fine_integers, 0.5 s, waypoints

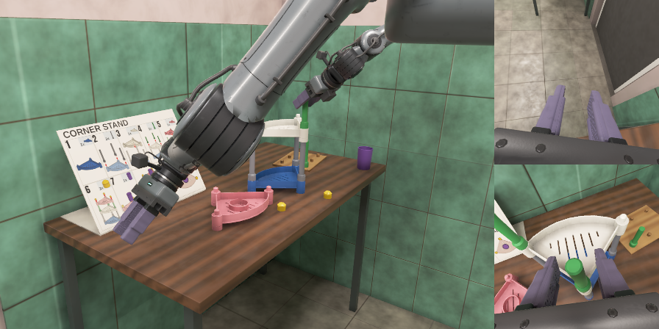R 514 -322 1028, 77 -13 -63, -16 -99 0, 48. L 476 380 850, 15 70 -70, 98 -21 0, 32. Base. Camera -200 796 1245, 62 -72 -31, -76 -65 1
51379,-32194,102755,27640,-2222,13170,4820,47581,38024,84975,-19527,-15783,-8248,3221,0,0,0

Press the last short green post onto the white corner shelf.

53126,-34577,116639,27641,-2220,13170,4820,47581,38020,84971,-19528,-15784,-8248,3221,21,0,-1
